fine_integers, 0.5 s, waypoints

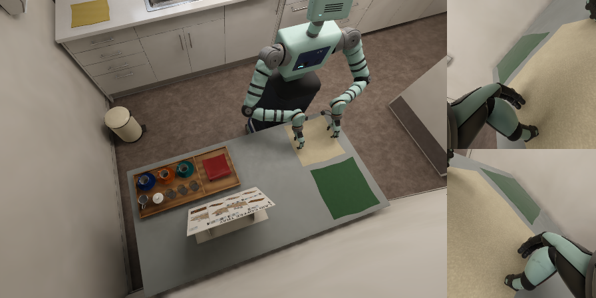R 426 -129 861, 1 0 -100, 100 -1 1, 44, tips 13 11 104, 18 68 105, 4 68 106. L 424 112 860, 1 0 -100, -100 0 -1, 44, tips 12 -11 104, 18 -68 105, 4 -67 105. Base. Camera 820 -734 2066, -38 10 -92, 30 95 -2
42567,-12859,86067,22230,22118,167,4398,1255,1111,10418,1785,6777,10514,350,6762,10560,42366,11193,86043,-22151,22249,-141,4393,1248,-1098,10438,1786,-6753,10549,358,-6749,10512,0,0,0

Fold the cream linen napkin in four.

42562,-12878,85395,22235,22112,192,4421,1268,1154,10502,1780,6700,10591,354,6767,10556,42338,11193,85333,-22151,22260,-170,4382,1263,-1128,10396,1781,-6806,10542,362,-6755,10508,1,21,0
